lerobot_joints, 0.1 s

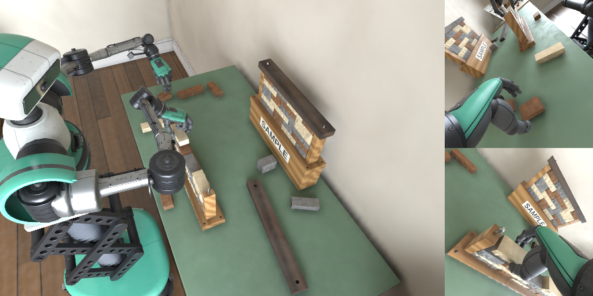R joints 88 11 -91 104 46 -101 87, 437 60 975, 0 -19 -98, 100 -1 0, 38, tips 16 20 124, 25 72 126, 7 73 125, -10 42 56, -22 41 51. L joints 47 62 -38 55 106 -86 -94, 475 481 877, 0 0 -100, -27 96 0, 64, tips 15 -7 124, 23 -86 125, 6 -86 125, -10 -40 66, -21 -39 60. Torso joints 288. Base. Camera 277 -719 1837, 25 58 -78, 92 -40 0
{"right_j1.pos": 88.2, "right_j2.pos": 10.5, "right_j3.pos": -91.1, "right_j4.pos": 104.3, "right_j5.pos": 46.2, "right_j6.pos": -101.0, "right_j7.pos": 87.0, "right_grip.pos": 39, "right_thumb_x.pos": 15.7, "right_thumb_y.pos": 19.6, "right_thumb_z.pos": 124.3, "right_index_x.pos": 25.2, "right_index_y.pos": 71.8, "right_index_z.pos": 125.7, "right_middle_x.pos": 7.2, "right_middle_y.pos": 72.7, "right_middle_z.pos": 124.6, "right_ring_x.pos": -9.9, "right_ring_y.pos": 42.4, "right_ring_z.pos": 56.1, "right_little_x.pos": -21.7, "right_little_y.pos": 41.4, "right_little_z.pos": 50.7, "left_j1.pos": 47.5, "left_j2.pos": 61.9, "left_j3.pos": -38.4, "left_j4.pos": 54.7, "left_j5.pos": 106.2, "left_j6.pos": -86.0, "left_j7.pos": -93.6, "left_grip.pos": 67, "left_thumb_x.pos": 14.8, "left_thumb_y.pos": -6.7, "left_thumb_z.pos": 124.0, "left_index_x.pos": 23.5, "left_index_y.pos": -86.1, "left_index_z.pos": 125.5, "left_middle_x.pos": 6.0, "left_middle_y.pos": -86.2, "left_middle_z.pos": 125.2, "left_ring_x.pos": -10.2, "left_ring_y.pos": -40.0, "left_ring_z.pos": 66.2, "left_little_x.pos": -21.3, "left_little_y.pos": -39.4, "left_little_z.pos": 59.6, "t1.pos": 288.3, "forward.pos": 0.0, "left.pos": 0.0, "turn_left.pos": 0.0}

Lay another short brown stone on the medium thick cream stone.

{"right_j1.pos": 88.1, "right_j2.pos": 10.5, "right_j3.pos": -91.1, "right_j4.pos": 104.3, "right_j5.pos": 46.2, "right_j6.pos": -101.0, "right_j7.pos": 87.1, "right_grip.pos": 24, "right_thumb_x.pos": 20.3, "right_thumb_y.pos": 57.3, "right_thumb_z.pos": 110.3, "right_index_x.pos": 21.9, "right_index_y.pos": 49.9, "right_index_z.pos": 119.4, "right_middle_x.pos": 6.0, "right_middle_y.pos": 55.6, "right_middle_z.pos": 118.7, "right_ring_x.pos": -10.0, "right_ring_y.pos": 42.6, "right_ring_z.pos": 55.9, "right_little_x.pos": -21.3, "right_little_y.pos": 41.5, "right_little_z.pos": 50.6, "left_j1.pos": 47.5, "left_j2.pos": 61.8, "left_j3.pos": -38.4, "left_j4.pos": 54.5, "left_j5.pos": 106.1, "left_j6.pos": -85.9, "left_j7.pos": -93.7, "left_grip.pos": 63, "left_thumb_x.pos": 14.8, "left_thumb_y.pos": -10.7, "left_thumb_z.pos": 124.0, "left_index_x.pos": 23.5, "left_index_y.pos": -84.2, "left_index_z.pos": 125.5, "left_middle_x.pos": 6.0, "left_middle_y.pos": -83.2, "left_middle_z.pos": 125.2, "left_ring_x.pos": -10.3, "left_ring_y.pos": -40.1, "left_ring_z.pos": 65.5, "left_little_x.pos": -21.0, "left_little_y.pos": -39.5, "left_little_z.pos": 59.6, "t1.pos": 288.3, "forward.pos": 0.1, "left.pos": 0.2, "turn_left.pos": 0.0}
